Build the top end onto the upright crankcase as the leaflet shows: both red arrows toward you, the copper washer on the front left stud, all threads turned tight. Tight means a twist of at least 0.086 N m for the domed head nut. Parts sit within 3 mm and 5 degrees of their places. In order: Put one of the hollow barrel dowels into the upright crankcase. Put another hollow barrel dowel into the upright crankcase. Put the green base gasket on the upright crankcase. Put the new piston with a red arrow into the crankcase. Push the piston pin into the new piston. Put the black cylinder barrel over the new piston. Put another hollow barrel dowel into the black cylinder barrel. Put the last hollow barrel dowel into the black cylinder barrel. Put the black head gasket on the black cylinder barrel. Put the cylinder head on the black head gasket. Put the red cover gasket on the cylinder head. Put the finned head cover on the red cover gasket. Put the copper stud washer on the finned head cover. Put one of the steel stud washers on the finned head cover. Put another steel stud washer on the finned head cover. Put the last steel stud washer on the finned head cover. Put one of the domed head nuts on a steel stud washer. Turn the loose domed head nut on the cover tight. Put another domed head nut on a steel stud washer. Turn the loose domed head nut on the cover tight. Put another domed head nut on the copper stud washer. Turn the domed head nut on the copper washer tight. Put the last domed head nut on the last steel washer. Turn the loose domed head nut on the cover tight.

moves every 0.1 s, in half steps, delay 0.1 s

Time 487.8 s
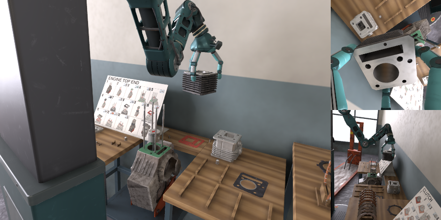C518 R533531464503600501400502504120t500429653i555531653m439535653e499514415

Ri453472487m551474492 B461497574
Ri453472487m551474492 B463497569
Ri453472487m551474492 B467498561
Ri453472487m551474492 B472498551
R506490498i453472487m551474492 B478499540
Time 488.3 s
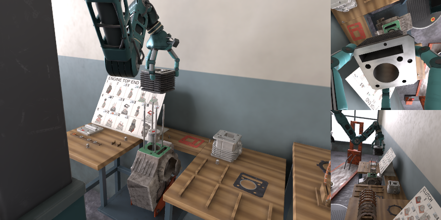C518 R492531460502600502402503479120t500429653i555531653m439535653e471514405

Ri453472487m551474492 B485499529
Ri453472487m551474492 B492499515
R506492500500502500500i453472487m551474492
Ri453472487m551474492
Ri453472487m551474492
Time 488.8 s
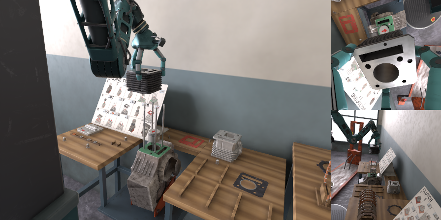C518 R482531457503600502404503473120t500429653i555531653m439535653e462514399

Ri453472487m551475492
Ri453472487m551475492
Ri453472487m551475492
Ri453472487m551475492
Ri453472487m551475492
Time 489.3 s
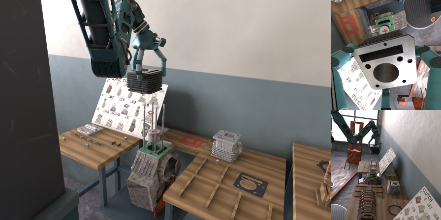C518 R482531458502600502404503473120t500429653i555531653m439535653e463514399

Ri453472487m551475492
Ri453472487m551475492
Ri453472487m551475492 B500500500
R498496494i453472487m551475492
R498502492498500502500i453472487m551475492
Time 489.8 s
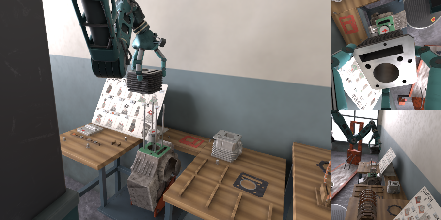C518 R483531458502600502404503473120t500429653i555531653m439535653e462514399

R498510490i453472487m551475492
R498512492498502502500i453472487m551475492
R498516492498502502500i453472487m551475492
R498514492498500502500i453472487m551475492
R498510492498500502500i453472487m551475492
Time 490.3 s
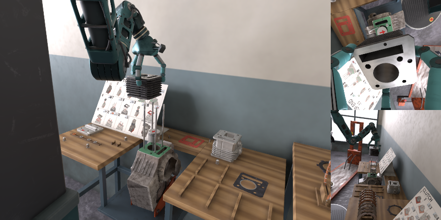C518 R482537456501600500404501474120t500429653i555531653m439535653e463516397

R498502494i453472487m551475492
R498496496i453472487m551475492
Ri453472487m551475492
Ri453472487m551475492
Ri453472487m551475492
R502488496i453471487m551475492
R508488494i453471487m551475492
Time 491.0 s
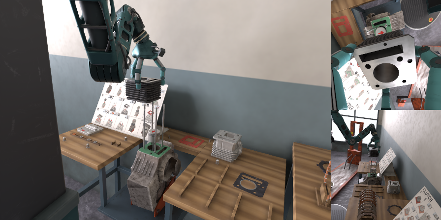C518 R482539456501600499403500474120t500429653i555531653m439535653e463517396

R518490492i453471487m551475492
R532490487i453471487m551475492
R542490483i453471487m551475492
R546490481i453471487m551475492
R542490483502500502500i453471487m551475492
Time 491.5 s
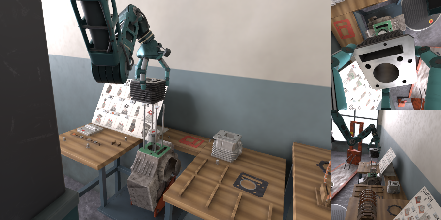C518 R488539454500600499404500474120t500429653i555531653m439535653e465517394

R530494487i453471487m550475492
R516500492i453471487m550475492
R504504494i453471487m550475492
R500504496i453471487m550475492
R500504498i453471487m550475492
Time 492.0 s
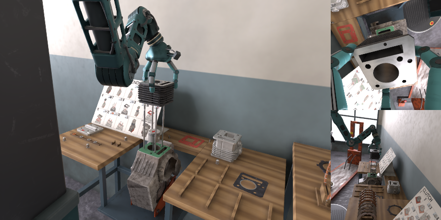C518 R495541451500600500404500474120t500429653i555531653m439535653e468519392

R500504498i453471487m550475492
R500506498i453471487m550475492
R500504498i453471487m550476492
R498500498i453471487m550476492
R498496496i453471487m550476492
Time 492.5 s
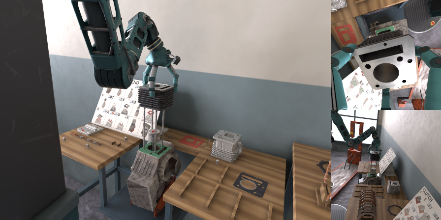C518 R495545452500600500404500474120t500429653i555531653m439535653e468520390

Ri453471487m550476492
Ri453471487m550476492
Ri453471487m550476492
R500490498i453471487m550476492
R500492498i453471487m550476492
R500500498i453471487m550476492
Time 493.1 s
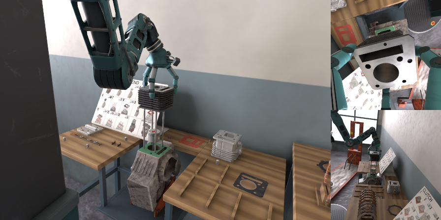C518 R495546452500600500404500474120t500429653i555531653m439535653e468520390

R498514498i453471487m550476492
R498534498i453471487m550476492
R498548498i452471487m550476492
R500558498i452471487m550476492
R500558498i452471487m550476493
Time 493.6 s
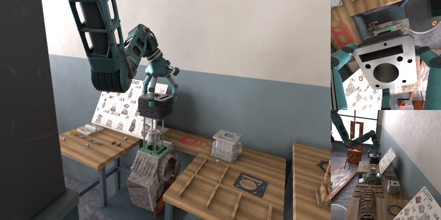C518 R495556452500600499404500474120t500429653i554531653m439535653e467521387

R500550498t501542497i453472487m550476492
R498542498t501542497i452471487m550476493
R498528498t501542497i452471487m550476493
R500520498t501542497i452471487m550476493
R500518498t501542497i452471487m550476493
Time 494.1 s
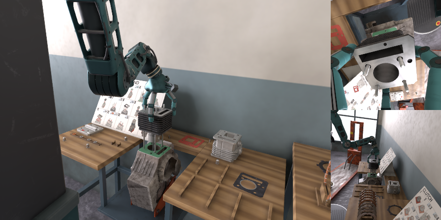C518 R494570452500600500403500474120t500429653i554531653m439535653e466523383

R500522498t501542497i453471487m550476493
R498528498t501542497i452471487m550476493
R500530498t501542497i452471487m550476493
R500526498t501542497i452471487m550476493
R500518498t501542497i452471487m550476493
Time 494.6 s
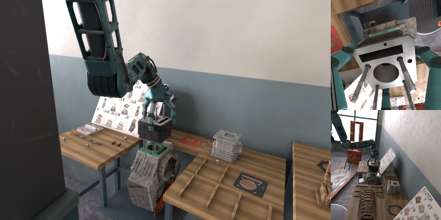C518 R495580452500600500404500474120t500429653i554531653m439535653e466523382

R498508498t501542497i452471487m550476493
R498500498t501542497i452471487m550476493
R500494498t501542497i452471487m550476493
R500492498t501542497i452471487m550476493
Rt501542497i452471487m550476493
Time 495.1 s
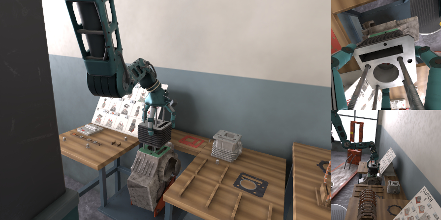C518 R494583452500600500403500474120t500429653i554531653m439535653e466523382

Rt501542497i452471487m550476493
Rt501539498i457473490m546478495
Rt501532500i465478494m537484498
Rt501524501i475484498m527490500
Rt501518501i482488499m519494501
Rt501515501i485490500m515496501
Rt501513501i487490500m514497501
Rt501514502i487491500m514497501
Rt501515502i483489500m516496502
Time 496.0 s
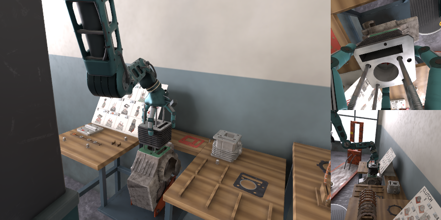C518 R494583451500600500403500474121t500428653i555532653m438536653e466523382

Rt501517502i481487500m519495502
R500502500500500500500t501513501i485490500m513497501
R498496502t500503500i496497500m497503499
R498478502t500497500i501501500m492505499
R498450500t500495500i503502500m491505499
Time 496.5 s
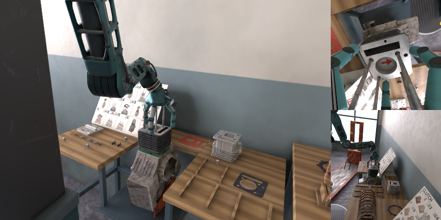C518 R495582452500600501403500474110t500433653i551529653m445532654e466523382

R500430496t500492499i513507499m489506499
R500408498t500490499i515509499m488507499
R500400498i513508499
R498418498m496502500
R498446498m501500500
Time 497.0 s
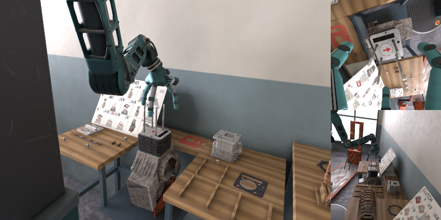C518 R495560452500600501403500474146t500419652i568539653m428541652e467522384

R500474498
hold
hold
R500500500
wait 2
R500502502
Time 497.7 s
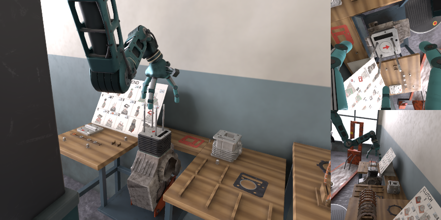C518 R495556451500600500403500474146t500418652i570540652m430541653e467522386

R500502504
hold
hold
hold
hold
Ri501501500m499501500
Rt500499500i502501500m498501500
Rt500498500i503502500m498501500
Rt500498500
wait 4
R514500494500504500500t500507500i495497500m505497500
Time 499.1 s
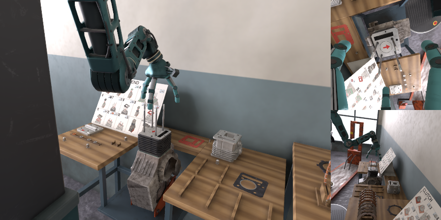C518 R495556452500600500403500474148t500416652i573542652m427542653e467521386

R530500485500508500500t500512500i490494500m510494500
R555500475500516500500t500512500i490494500m510494500
R575500464500522500500t500509500i490494500m509495500
R587500458500526500500t500506500i490494500m509495500
R583500456500526500500t500504500i490494500m510494500
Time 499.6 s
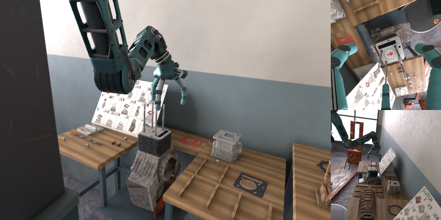C518 R505556447500600500401500484125t500430653i562536653m439535653e471522385

R563500467500520498500t500505500i490494500m509495500
R542500479500514498500t500506500i490494500m510495500
R520500492t500508500i490494500m510494500
Rt500508500i490494500m510494500
Rt500509500i490494500m510494500
